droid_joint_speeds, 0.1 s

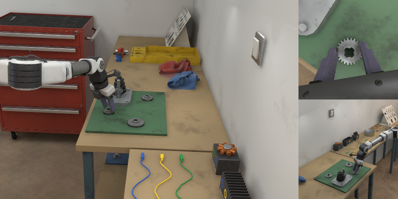R joints 30 96 -101 107 -96 59 24, 731 248 43, 20 28 -94, 82 -58 0, 40. Torso joints 635. Camera 1034 -1051 699, -9 90 -42, 99 12 4

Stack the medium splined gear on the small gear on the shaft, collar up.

[0.00, 0.00, 0.00, 0.00, 0.00, 0.00, 0.00, 0.66, 0.000]
